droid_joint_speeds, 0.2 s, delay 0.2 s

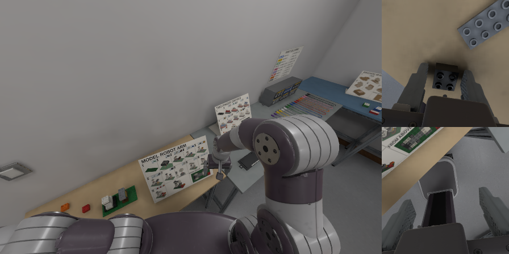R joints -13 0 24 123 0 32 13, 324 -128 268, 0 0 -100, 0 -100 0, 94. L joints 96 47 32 104 -12 -4 -11, 34 485 19, 1 0 -100, 96 -30 1, 50. Torso joints 839. Base. Camera 22 1 869, 72 -1 -69, -1 -100 0

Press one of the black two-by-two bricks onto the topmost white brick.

[0.00, 0.00, 0.00, 0.00, 0.00, 0.00, 0.00, 0.00, 0.00, -0.01, 0.01, 0.01, 0.00, -0.01, -0.01, 0.76, 0.000, 0.000, 0.000, 0.00]
